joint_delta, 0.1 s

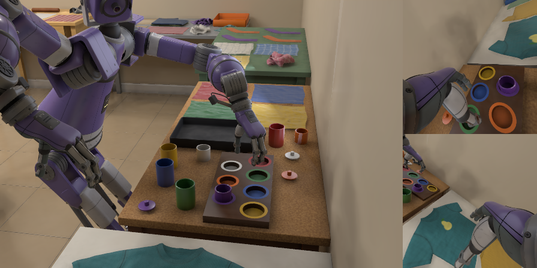R joints 49 141 -71 86 3 53 102, 228 -637 1119, 0 0 -100, 100 0 0, 96, tips 15 -12 123, 21 106 124, 4 106 125, -13 107 122. L joints 103 5 -85 76 62 -59 33, 545 -156 918, -9 -2 -100, -73 68 5, 68, tips 15 -5 124, 24 -88 125, 7 -88 125, -10 -40 66. Torso joints 426. Base. Camera 613 -1281 1541, -16 88 -44, 99 17 -2

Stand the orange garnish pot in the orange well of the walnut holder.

L505557507531480494506501t499500500i500501500m499500500r500500500 B500500500
